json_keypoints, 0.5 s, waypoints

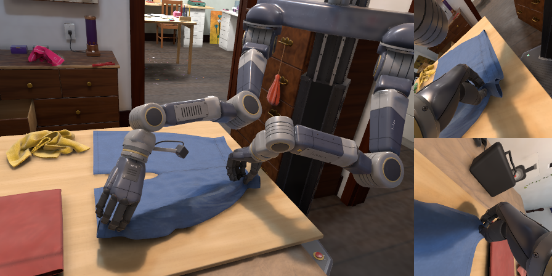R 738 -216 73, 25 -24 -94, 77 63 4, 0, tips 16 47 120, 21 62 126, 4 61 125, -13 55 122, -28 57 109. L 385 -67 54, 0 0 -100, 53 85 0, 0, tips 14 -44 121, 16 -59 125, 4 -58 125, -13 -54 122, -28 -54 110. Base. Camera 1112 190 568, -78 -43 -46, -52 85 9
{"right": {"points": [708.5, -186.6, 185.8, 730.3, -221.8, 72.8, 745.8, -209.2, 73.6], "thumb": [16.4, 47.4, 120.3], "index": [20.8, 62.4, 126.1], "middle": [4.0, 60.8, 125.4], "ring": [-12.8, 55.3, 122.2], "little": [-28.0, 56.9, 109.2]}, "left": {"points": [385.1, -67.1, 174.2, 390.6, -58.4, 54.2, 380.1, -75.4, 54.2], "thumb": [13.9, -43.7, 121.5], "index": [16.3, -59.4, 125.3], "middle": [3.9, -57.7, 124.9], "ring": [-12.7, -54.1, 122.1], "little": [-27.8, -53.9, 109.6]}, "base": [0.0, 0.0, 0.000]}

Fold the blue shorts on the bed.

{"right": {"points": [708.7, -187.6, 189.9, 730.4, -222.9, 76.8, 745.9, -210.3, 77.6], "thumb": [16.3, 52.4, 118.7], "index": [20.4, 50.9, 122.1], "middle": [4.2, 55.9, 123.1], "ring": [-12.8, 53.9, 122.1], "little": [-27.9, 56.8, 109.2]}, "left": {"points": [385.2, -67.2, 176.7, 390.6, -58.5, 56.7, 380.1, -75.5, 56.7], "thumb": [18.9, -70.3, 107.4], "index": [19.6, -38.8, 117.1], "middle": [4.2, -49.1, 120.5], "ring": [-12.4, -52.0, 121.2], "little": [-27.7, -53.9, 109.6]}, "base": [-0.2, 0.0, 0.000]}
